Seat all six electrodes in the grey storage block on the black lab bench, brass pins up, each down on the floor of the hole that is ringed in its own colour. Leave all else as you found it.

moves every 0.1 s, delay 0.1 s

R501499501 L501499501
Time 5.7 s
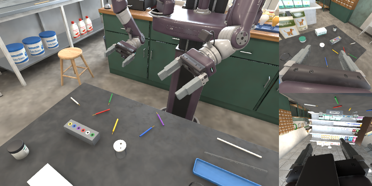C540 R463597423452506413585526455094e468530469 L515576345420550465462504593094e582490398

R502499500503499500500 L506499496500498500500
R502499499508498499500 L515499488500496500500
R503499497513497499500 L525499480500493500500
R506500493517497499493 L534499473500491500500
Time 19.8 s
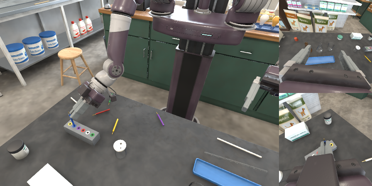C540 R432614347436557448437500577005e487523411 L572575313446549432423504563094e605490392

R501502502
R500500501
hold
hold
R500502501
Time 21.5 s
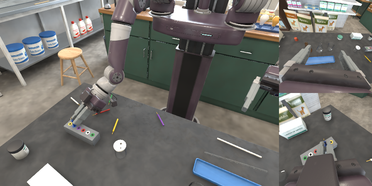C540 R432621347437557448437500577012e487530410 L572575313446549432423504563094e605490392

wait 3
R509489509
R518480517500500499500
R523476521499499492500
R524479523499498485500
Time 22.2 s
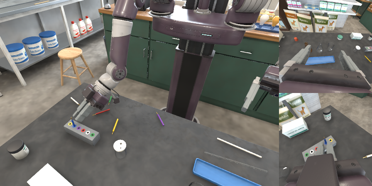C540 R436618350437558448437501577012e488524411 L571575313446549432423504563094e605490392

R521483524500498481500
R519489523502499481506
R515495521504501481500
R513500520507502481506
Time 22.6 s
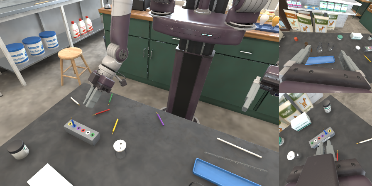C540 R445611360453570446436516576016e487508416 L572575313446549432423504563094e605490392

R510506518509503482500
R508510516510503484505
R504512514511503488500
R503511508510502491500
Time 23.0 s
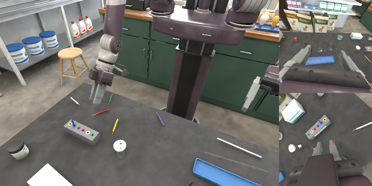C540 R450613367471585457444522580027e484503420 L572575313446549432423504563094e605490392

R504511504508502492500
R502515506510503494500
R500522508515504495500
R499523507516504497500
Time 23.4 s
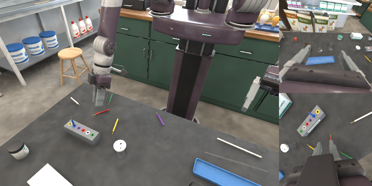C540 R451619369480593470449516585027e482507418 L572575313446549432423504563094e605490392

R501518504513503499500
R501511502509502500500
R500505501
R500502501
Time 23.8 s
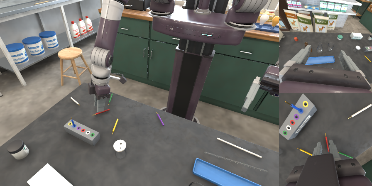C540 R450627371482598490454500589027e483516414 L572575313446549432423504563094e605490392

hold
hold
hold
R500506502
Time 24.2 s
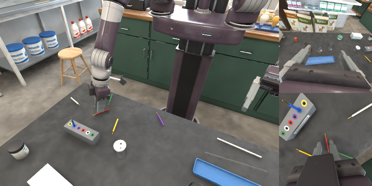C540 R450628371482598491454500589027e483517414 L572575313446549432423504563094e605490392

R499514503500500500487
R499517503
R499514502500501500486
R500508502500506499500
